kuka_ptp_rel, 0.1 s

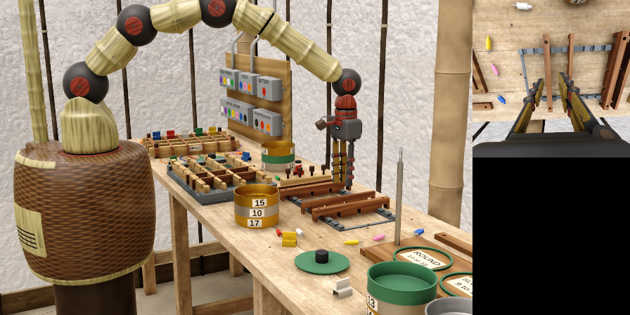R joints 46 45 24 58 1 53 -24, 547 -533 122, 0 1 -100, 39 92 1, 34. Torso joints 306. Base. Camera -814 -1468 605, 68 69 -25, 71 -71 -3

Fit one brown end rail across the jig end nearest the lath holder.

PTP_REL {A1 0.15, A2 1.01, A3 0.01, A4 -0.66, A5 -0.02, A6 -0.39, A7 -0.14}
